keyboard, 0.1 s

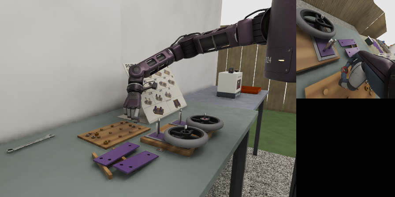R -42 253 749, 0 100 0, -8 0 -100, 9, tips 14 24 91, 15 53 91, 5 37 54, -9 35 48, -18 35 44. Base. Camera 307, 0 21 98, 100 -1 0

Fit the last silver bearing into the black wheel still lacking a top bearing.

> d8 r16 s6 x9
